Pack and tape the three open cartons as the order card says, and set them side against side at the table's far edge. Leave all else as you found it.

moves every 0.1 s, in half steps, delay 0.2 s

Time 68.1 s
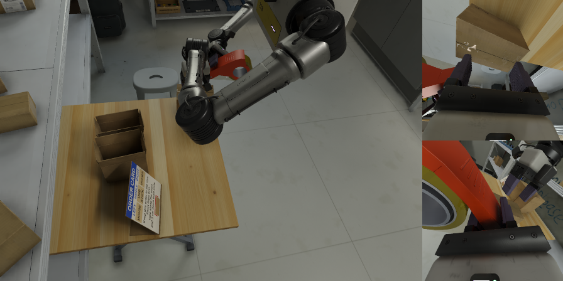C553 R523704497499500400422438501030e577675598 L503706470498600509405501469079e507656384

R469488513499500475500 L524506506499436511500
R471488512497500474500 L523506507503436515500
R472492511497500474500 L524508506508438520500
R473492509499500475500 L524510506512442524500
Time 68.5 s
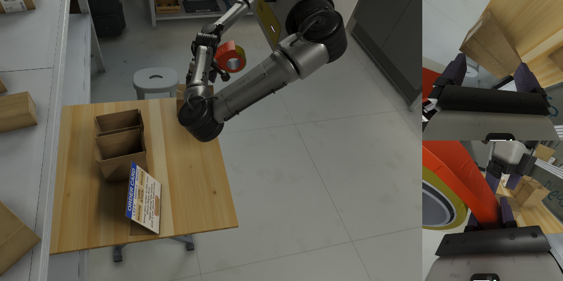C553 R516701500499500400412453500030e570673601 L508707471493600499429494429093e509663390

R476494508499500475500 L525514504514444530500
R476494508499500475500 L526516502516448535500
R478494507497500474500 L529518501517450538500
R478494507497498476500 L527518500518452540500
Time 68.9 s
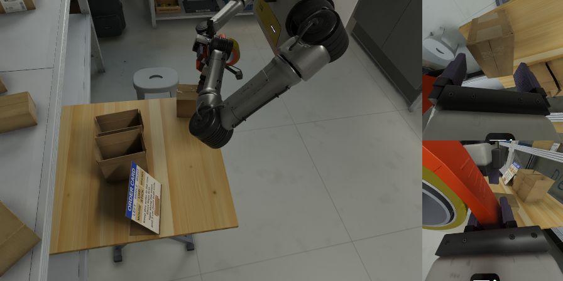C553 R510700503499499400404470501030e565672603 L513709472475597500469492405093e517673392

R485496503499498484500 L520514501512466529500
R492498503 L509504500504486513500
R497500501499502497500 L498500499
hold
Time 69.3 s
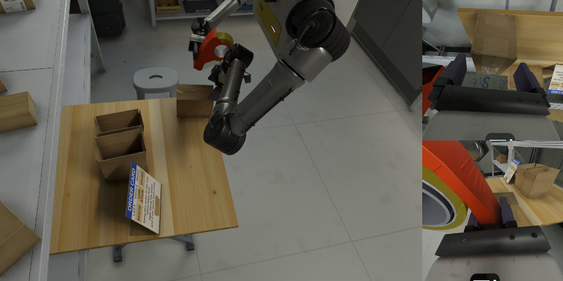C553 R506699504500498400401486500030e560672604 L519712473453588499501499400093e527683394

R501500498501500498500
hold
L497508501
L488528501e499496493
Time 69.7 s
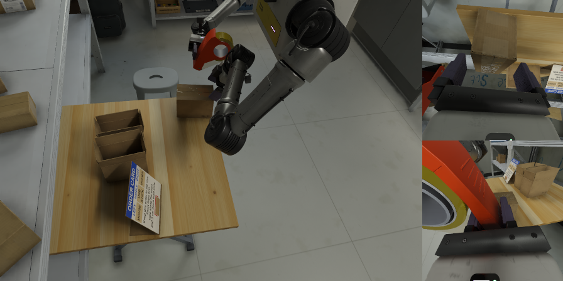C553 R506699504499498400401487501030e560672604 L519712472450586498504500400093e527683394

L483546498e501496489
L479550496
L483544498
L488532501
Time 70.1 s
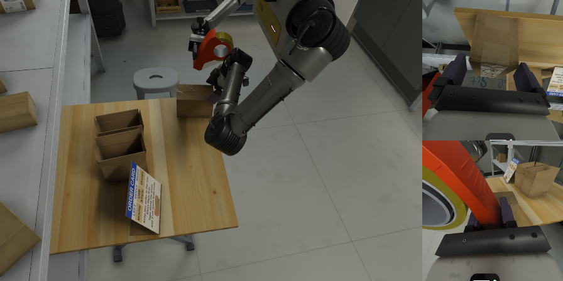C553 R506699504500498400401487500030e560671604 L517718472450586498504499400093e528683393

L493520501
L496508500
hold
L500500500501500498497
